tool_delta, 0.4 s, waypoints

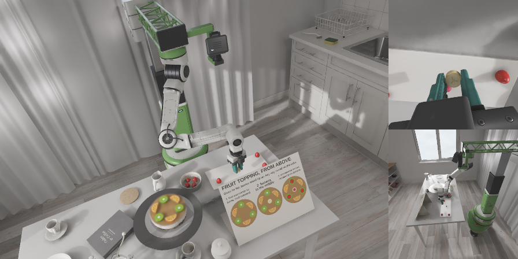R 64 1120 1056, 0 100 0, -83 1 -56, 27. Base. Camera 1199, -10 60 79, 99 16 0

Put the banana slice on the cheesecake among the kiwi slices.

R499631453500499491499 B500500500
